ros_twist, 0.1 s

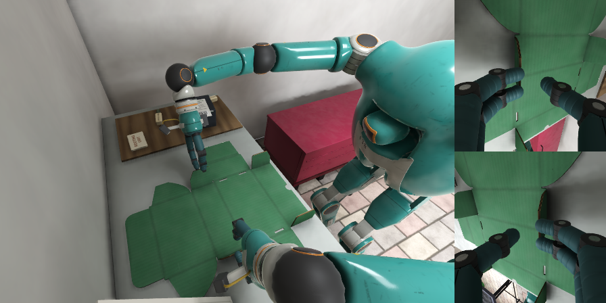R 676 -122 74, 1 57 -82, 1 -82 -57, 17, tips 0 -21 145, 12 14 144, -12 14 144. L 669 125 74, 2 -57 -82, 2 -82 57, 18, tips 0 21 145, 12 -15 145, -12 -15 144. Base. Camera 768 291 530, -27 -66 -70, -92 38 0

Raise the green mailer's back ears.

right_twist: {linear: {x: 0.001, y: 0.091, z: -0.003}, angular: {x: -0.08, y: 0.01, z: 0.00}}
right_gripper: {position: 0.018}
right_thumb: {thumb_x: 0.000, thumb_y: 0.000, thumb_z: 0.000}
right_index: {index_x: 0.000, index_y: 0.000, index_z: 0.000}
right_middle: {middle_x: 0.000, middle_y: 0.000, middle_z: 0.000}
left_twist: {linear: {x: 0.002, y: -0.096, z: -0.001}, angular: {x: 0.06, y: -0.02, z: -0.03}}
left_gripper: {position: 0.018}
left_thumb: {thumb_x: 0.000, thumb_y: 0.000, thumb_z: 0.000}
left_index: {index_x: 0.000, index_y: 0.000, index_z: 0.000}
left_middle: {middle_x: 0.000, middle_y: 0.000, middle_z: 0.000}
cmd_vel: {linear: {x: 0.000, y: 0.000}, angular: {z: 0.00}}
